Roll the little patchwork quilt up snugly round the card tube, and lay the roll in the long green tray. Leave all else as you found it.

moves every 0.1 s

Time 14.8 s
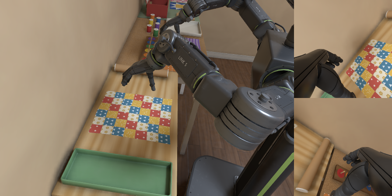C539 R538610510500600500407500537081t513490603i518589604m503590605r489590602l476588586e626566539 L501609402500600500593500463081t513510603i518411604m503410605r489410602l476412586e552568322

R501499500 L501499500
R501496500 L501496500
R501490500e499491500 L501490500e499491501
R501482499e499482500 L501481500e499482501
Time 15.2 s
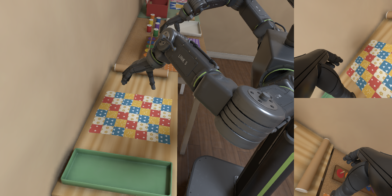C539 R538608510500600500407500537081t513490603i518589604m503590605r489590602l476588586e626565539 L501607402501600500593500463081t513510603i518411604m503410605r489410602l476412586e552568323

R501476499e499476500 L502476500e499475501
R502477499e499476500 L502477499e499475501
R501482500e499482500 L501483499e499482501
R501491500 L501491500
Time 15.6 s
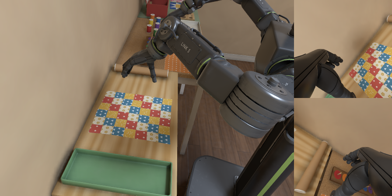C539 R538601510500600500407500537081t513490603i518589604m503590605r489590602l476588586e626557539 L501600402501600500593500463081t513510603i518411604m503410605r489410602l476412586e552560322

hold
hold
hold
hold
B501502504
